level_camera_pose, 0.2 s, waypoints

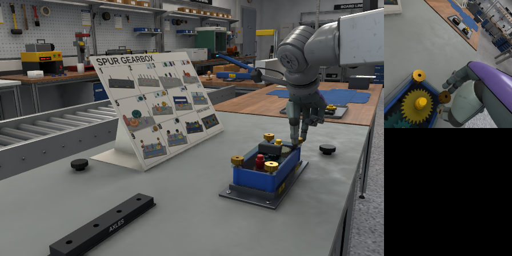R 241 213 712, 0 100 -1, 50 1 87, 31, tips 15 24 121, 24 70 123, 6 70 123, -8 29 72, -18 31 63. Base. Camera 1137, -1 25 97, 100 2 0
R560553428500600499550501587031t500500500i500500500m500500500r500500500l500500500 B500500500

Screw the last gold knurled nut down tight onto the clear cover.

R561553428499600500510501599029t500502500i500499501m500498499r500502506l500501507
